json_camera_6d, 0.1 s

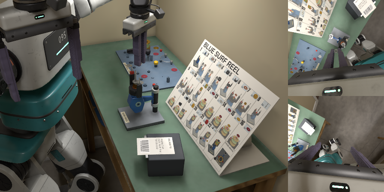R -204 -28 660, -1 82 57, -78 35 -53, 128. L -15 -126 1118, -1 82 57, -57 46 -68, 17. Base. Camera 757, 1 -83 -56
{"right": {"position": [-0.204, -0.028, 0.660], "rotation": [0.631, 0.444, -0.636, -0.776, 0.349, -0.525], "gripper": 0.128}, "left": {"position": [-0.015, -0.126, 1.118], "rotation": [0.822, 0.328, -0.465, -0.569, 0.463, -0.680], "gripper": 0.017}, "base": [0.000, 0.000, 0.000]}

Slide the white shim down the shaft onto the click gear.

{"right": {"position": [-0.204, -0.027, 0.660], "rotation": [0.631, 0.445, -0.636, -0.776, 0.350, -0.524], "gripper": 0.128}, "left": {"position": [-0.027, -0.113, 1.094], "rotation": [0.770, 0.363, -0.525, -0.638, 0.426, -0.641], "gripper": 0.000}, "base": [0.000, 0.000, 0.000]}
